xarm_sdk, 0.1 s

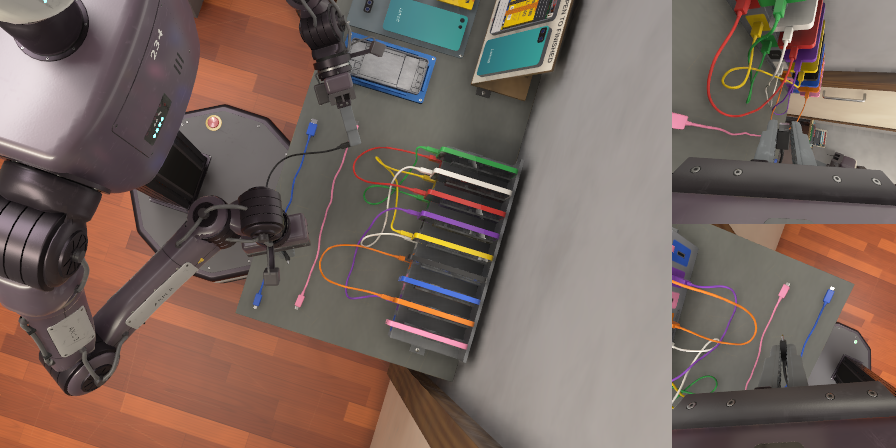R 310 -128 118, 17 -17 -97, -87 -48 -7, 7. L 364 112 123, 54 -76 -35, 13 -33 94, 16. Base. Camera 428 -171 1334, -4 10 -99, 95 31 0
right.set_servo_cartesian([310.4, -128.1, 118.4, -175.9, -13.6, -62.2])
right.set_gripper_position(53)
left.set_servo_cartesian([364.3, 112.5, 123.4, 110.3, -4.5, 33.8])
left.set_gripper_position(123)
base.move(0.0, 0.0, 0.0)

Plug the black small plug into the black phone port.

right.set_servo_cartesian([338.3, -116.6, 131.7, -168.7, -17.6, -52.7])
right.set_gripper_position(0)
left.set_servo_cartesian([378.3, 77.9, 139.3, 116.7, -3.3, 19.4])
left.set_gripper_position(0)
base.move(-0.2, 0.0, 0.0)
